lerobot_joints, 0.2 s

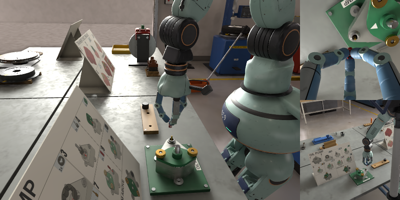R joints -25 17 129 -8 29 -2, 323 153 130, 0 -2 -100, 83 56 -1, 5, tips 0 -10 146, 9 5 145, -11 6 146. Torso joints 292. Base. Camera 416 678 456, -5 -89 -45, -100 4 2
{"j1.pos": -25.0, "j2.pos": 17.0, "j3.pos": 129.0, "j4.pos": -7.8, "j5.pos": 28.5, "j6.pos": -2.1, "grip.pos": 4, "thumb_x.pos": 0.0, "thumb_y.pos": -9.9, "thumb_z.pos": 145.8, "index_x.pos": 8.6, "index_y.pos": 4.8, "index_z.pos": 145.5, "middle_x.pos": -10.8, "middle_y.pos": 6.0, "middle_z.pos": 145.9, "t1.pos": 292.4, "forward.pos": 0.0, "left.pos": 0.0, "turn_left.pos": 0.0}

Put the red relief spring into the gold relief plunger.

{"j1.pos": -26.5, "j2.pos": 19.0, "j3.pos": 128.9, "j4.pos": -7.4, "j5.pos": 26.4, "j6.pos": -0.5, "grip.pos": 0, "thumb_x.pos": 0.0, "thumb_y.pos": -3.6, "thumb_z.pos": 142.6, "index_x.pos": 0.3, "index_y.pos": 0.7, "index_z.pos": 141.0, "middle_x.pos": -0.8, "middle_y.pos": 0.2, "middle_z.pos": 140.6, "t1.pos": 292.4, "forward.pos": 0.0, "left.pos": 0.1, "turn_left.pos": 0.0}
